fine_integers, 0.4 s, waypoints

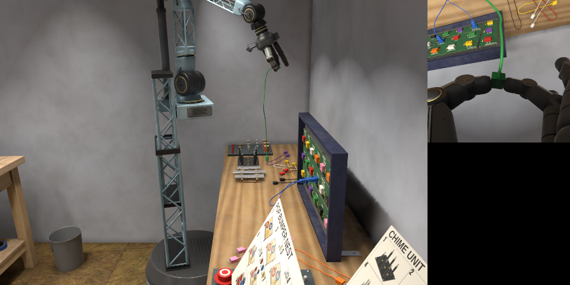R 455 -346 626, 36 -18 -92, 50 86 2, 14, tips 0 -21 158, 30 94 176, 0 16 160, -30 95 176. Base. Camera -142 -1966 753, 16 95 -28, 98 -18 -5
45510,-34605,62586,7214,26405,-1174,1392,0,-2142,15796,3034,9400,17644,0,1580,16011,-3034,9514,17601,0,0,0

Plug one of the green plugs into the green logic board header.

38311,-40135,62462,6194,26724,-1094,0,0,-1130,15269,3034,9407,17638,0,65,15278,-3034,9531,17600,4,0,-6
